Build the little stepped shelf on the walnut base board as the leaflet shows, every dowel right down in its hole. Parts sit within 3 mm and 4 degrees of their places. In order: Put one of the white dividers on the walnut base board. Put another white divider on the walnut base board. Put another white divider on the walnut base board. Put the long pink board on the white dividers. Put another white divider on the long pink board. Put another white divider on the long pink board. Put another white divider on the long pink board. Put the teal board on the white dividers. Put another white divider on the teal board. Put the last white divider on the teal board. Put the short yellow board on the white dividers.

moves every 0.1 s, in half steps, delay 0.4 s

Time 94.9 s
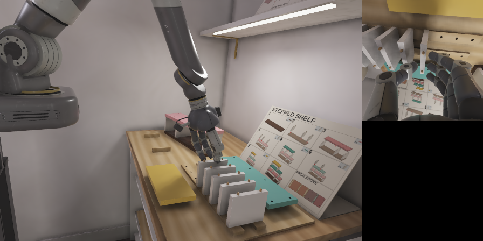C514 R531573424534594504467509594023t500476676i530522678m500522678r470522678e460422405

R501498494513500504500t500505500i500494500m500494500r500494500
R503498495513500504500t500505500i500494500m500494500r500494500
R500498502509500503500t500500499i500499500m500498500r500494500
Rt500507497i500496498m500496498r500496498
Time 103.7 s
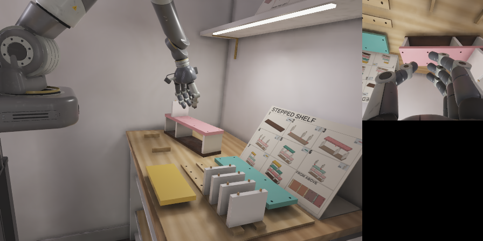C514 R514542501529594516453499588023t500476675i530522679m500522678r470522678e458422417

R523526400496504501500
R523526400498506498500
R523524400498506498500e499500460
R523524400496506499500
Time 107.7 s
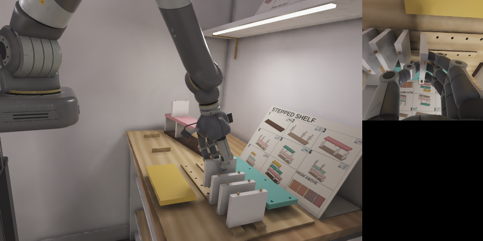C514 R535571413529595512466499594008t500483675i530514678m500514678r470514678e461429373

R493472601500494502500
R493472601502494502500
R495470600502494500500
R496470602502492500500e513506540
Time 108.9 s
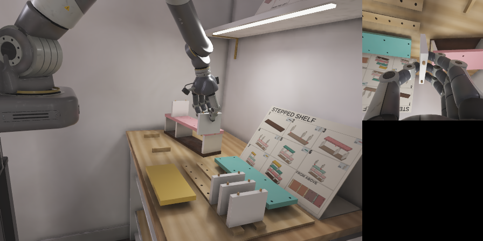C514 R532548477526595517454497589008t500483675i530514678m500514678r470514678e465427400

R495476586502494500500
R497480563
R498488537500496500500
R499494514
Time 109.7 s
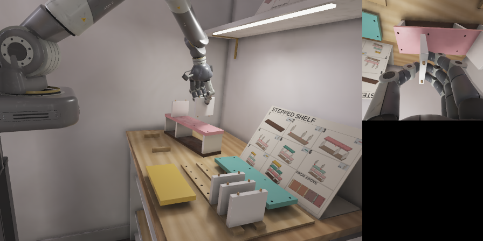C514 R530538514523595520447496584008t500483675i530514678m500514678r470514678e470434420

R489530516
R487538519
R487534519
R492530510500498500500
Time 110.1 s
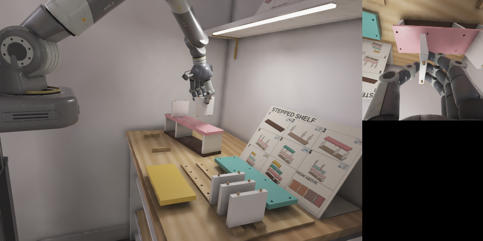C514 R530538514524595520447495584008t500483675i530514678m500514678r470514678e470434420

R496526503e511514502
R500522500
R500518498
R500514500
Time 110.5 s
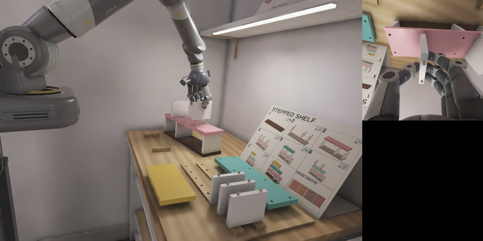C514 R528545518523595520447495584008t500483675i530514678m500514678r470514678e471437424

R500512500
hold
R500502500
hold
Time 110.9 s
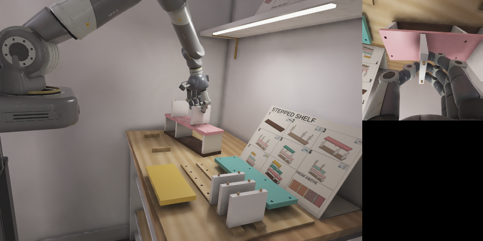C514 R527550518523595520446495584008t500483675i530514678m500514678r470514678e473439425

hold
Rt500521490i500487495m500488495r500487495
Rt500507497i500496498m500496498r500496498
R500500500t500499500i500501500m500501500r500501500
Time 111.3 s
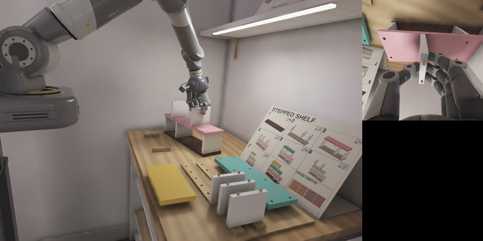C514 R527552518523595521446495584009t500482676i530515678m500515678r470515678e473440425

Rt500498500i500502500m500502500r500502500
Rt500497500i500503500m500503500r500503500
Rt500496500i500504500m500504500r500504500
R500498500t500495500i500506500m500505500r500506500
Ri500504500r500504500
Rt500498500
hold
R502484500
R500452498
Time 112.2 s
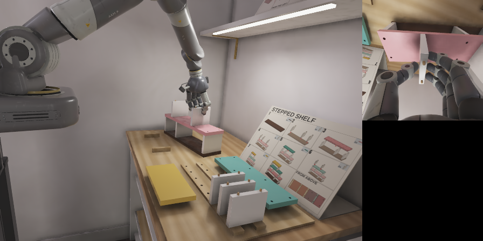C514 R527552518523595521446495584019t500478676i530520678m500519678r470520678e473440425

R499422496
R499404494
R503418473498502500500
R509458433498504498500e479464451
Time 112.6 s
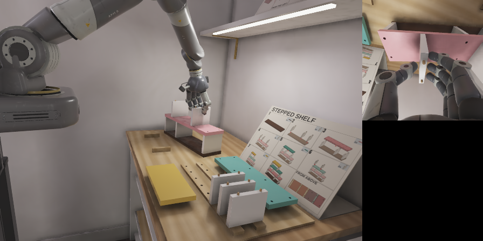C514 R527550518523595521446495584023t500476676i530522678m500521678r470522678e473439425

R510494405498506498500e483470440
R512518394496506499500
R510532399496506501500
R509536399496506501500
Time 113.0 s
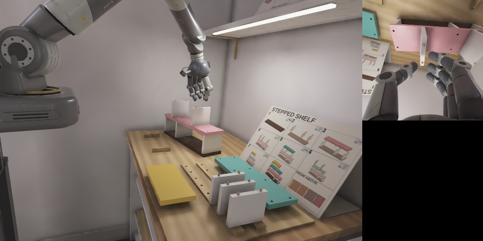C514 R527532516524595520447495584023t500476676i530522678m500522678r470522678e467431420

R510534397496506499500
R510532397496506499500
R510532399496506499500
R510534399496506499500
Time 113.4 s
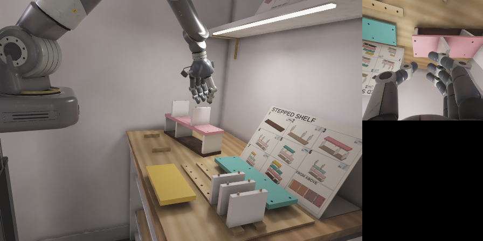C514 R530535494526595517450498587023t500476676i530522678m500522678r470522678e463425408

R510534399498506498500e492496455
R510532397498506498500
R510532397496506499500
R510532399496506499500
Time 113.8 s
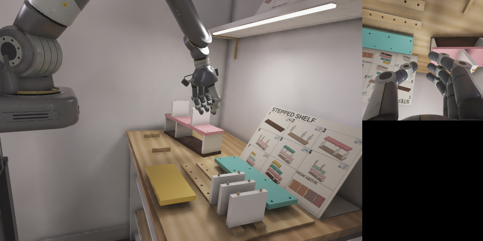C514 R532542471528595514454501589023t500476676i530522678m500522678r470522678e460422399

R510534399496506499500
R512534396496506499500
R510534399498506498500
R510532399498506498500
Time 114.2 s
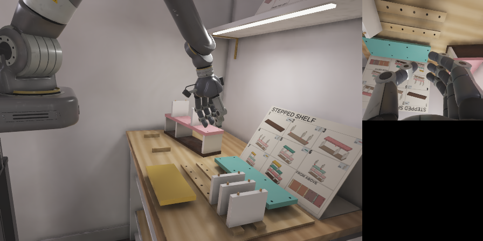C514 R534549449529595510458503591023t500476676i530522678m500522678r470522678e458421390

R510532399496506499500
R511532401496506499500
R509528415
R507520434498504498500e501512471
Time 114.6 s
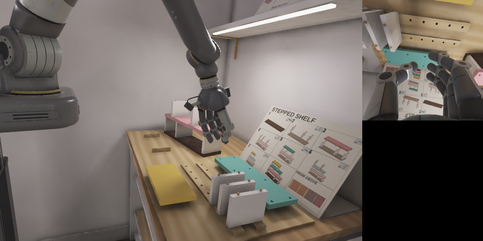C514 R537557426531595507462505592023t500476676i530522678m500522678r470522678e457422382

R503512461
R501504486
hold
hold
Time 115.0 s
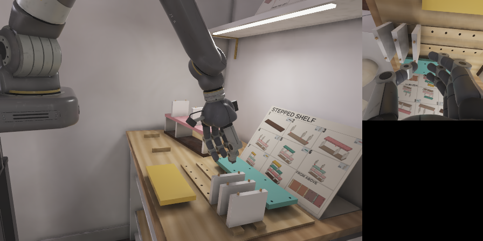C514 R539564405531595504465508594023t500476676i530522678m500522678r470522678e457424374

hold
R498520500
R498540500498500500500
R500550502
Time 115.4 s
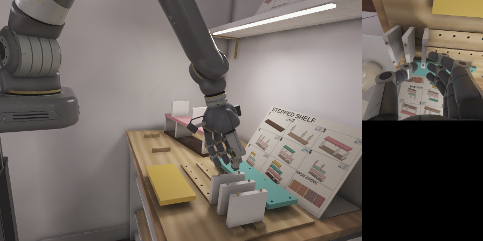C514 R539565400532595503467508594023t500476676i530522678m500522678r470522678e457425372

R500548502
R498540500
R498530498502500500500t500504500i500495500m500496500r500496500
R500516498507500503500t500505500r500495500
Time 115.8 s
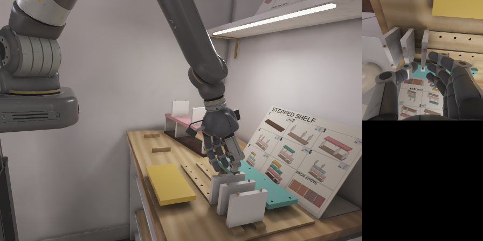C514 R539570400532595502467509594023t500476676i530522678m500522678r470522678e460427373

R502504498511500504500t500505500i500495500m500496500r500495500
R501498496513500504500t500505500i500494500m500496500r500495500
R500498498511500504500t500505500i500495500m500496500r500495500
R500498500506500501500t500500499i500499500m500496500r500495500
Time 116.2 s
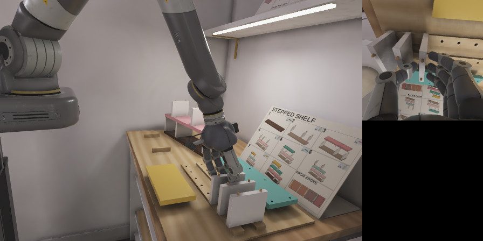C514 R539579400532595503467508594021t500476676i530521678m500521678r470521678e466431377

R500500500t500500499m500499500r500500499
R500500502502500500500t500512495i500492497m500495498r500494497
Rt500524490i500486495m500490496r500489496
Rt500531485i500482493m500486494r500484494
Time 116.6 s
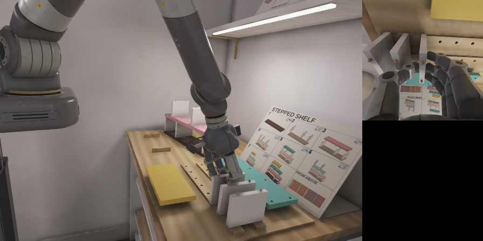C514 R539579400529595510467500594012t500481676i530515679m500516678r470516679e465435365

R500494500m500486494r500484493
R500470502m500485494r500483493
R500446512t500528486
R502444546500496500500
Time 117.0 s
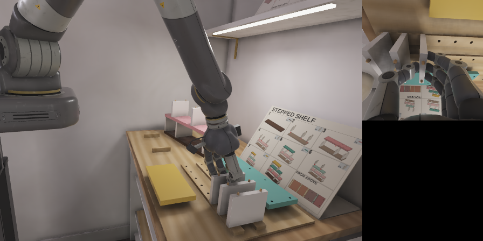C514 R539579400529595512467499594009t500482675i530514678m500515678r470515678e464436364

R504456581500494502500
R505462599500492502500
R505464599500492500500
R503462597502494500500
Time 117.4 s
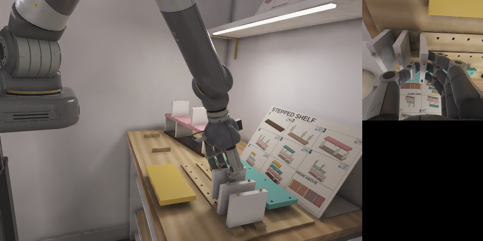C514 R539573401529595512467499594008t500484675i530514678m500515678r470515678e461433363

R505462599502494500500
R505464599502492500500e515500536
R505464597500492502500e516502534
R505464597500494502500e515504540
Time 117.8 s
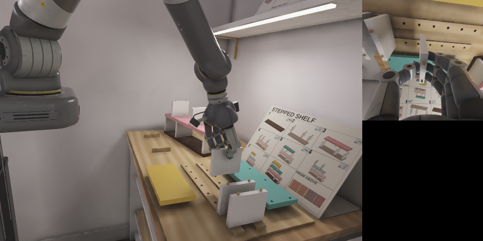C514 R540564420528595513462498592008t500484675i530514678m500515678r470515678e462429372

R505464599502494500500e514504542
R505464599502494500500
R505462597502494500500
R505464597502492500500
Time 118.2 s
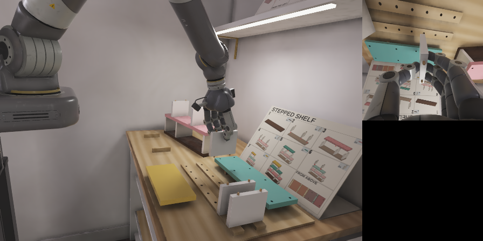C514 R541556442527595515457497590008t500484675i530514678m500515678r470515678e464429380

R505464597502492500500
R505464595502494500500
R504464591502494500500
R503472573500494500500
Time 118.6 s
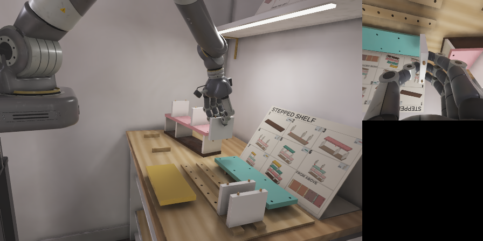C514 R543548463525595517453496588008t500484675i530514678m500515678r470515678e468430390

R503480550
R502490524502498498500
R501496506
hold
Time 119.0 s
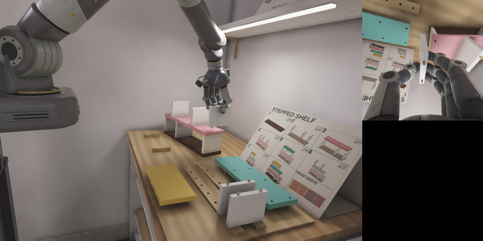C514 R544540484524595519448496586008t500484675i530514678m500515678r470515678e471432401

hold
R494514509500500502500
R487528517502500502500e513516506
R485536519502500502500
